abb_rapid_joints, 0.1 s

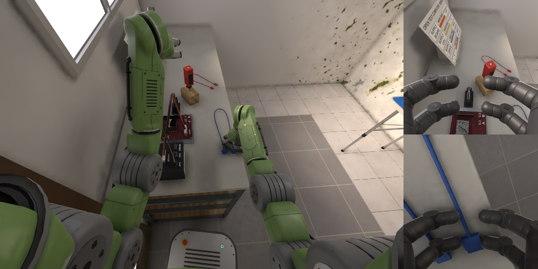R joints -9 3 60 29 144 112 -106, 561 -121 850, 1 0 -100, -21 -98 -1, 21, tips 18 -20 130, 18 17 131, -18 20 131, -18 -20 131. L joints -6 2 86 56 130 109 -115, 668 198 1284, 81 17 -56, 20 -98 0, 26, tips 18 21 130, 18 -21 130, -18 -21 131, -18 22 131. Torso joints 752. Base. Camera 106 7 1588, 58 5 -81, 9 -100 0
T_ROB_R: MoveAbsJ [-9.0,3.4,60.2,28.6,143.7,111.9,-105.5], vmax, fine, tool0;
T_ROB_R: g_MoveTo 21.4;
T_ROB_R: Set_thumb [18.4,-20.2,130.3];
T_ROB_R: Set_index [18.4,17.2,130.6];
T_ROB_R: Set_middle [-18.4,19.6,131.2];
T_ROB_R: Set_ring [-18.4,-19.9,131.2];
T_ROB_L: MoveAbsJ [-6.3,2.2,86.3,55.5,130.4,108.6,-114.6], vmax, fine, tool0;
T_ROB_L: g_MoveTo 26.4;
T_ROB_L: Set_thumb [18.4,21.3,130.5];
T_ROB_L: Set_index [18.4,-21.1,130.4];
T_ROB_L: Set_middle [-18.4,-21.1,130.8];
T_ROB_L: Set_ring [-18.4,21.8,131.1];
Set_torso [751.5];
Set_base [0.0,0.0,0.0];

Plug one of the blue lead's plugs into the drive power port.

T_ROB_R: MoveAbsJ [-9.0,3.5,60.0,28.5,143.7,111.8,-105.5], vmax, fine, tool0;
T_ROB_R: g_MoveTo 14.0;
T_ROB_R: Set_thumb [18.4,-16.7,130.3];
T_ROB_R: Set_index [18.4,12.2,130.6];
T_ROB_R: Set_middle [-18.4,20.4,129.9];
T_ROB_R: Set_ring [-18.4,-20.8,130.0];
T_ROB_L: g_MoveTo 26.6;
T_ROB_L: Set_thumb [18.4,21.6,131.3];
T_ROB_L: Set_index [18.4,-21.2,130.3];
T_ROB_L: Set_middle [-18.4,-21.7,130.6];
T_ROB_L: Set_ring [-18.4,22.5,131.0];
Set_base [0.0,-0.1,0.0];
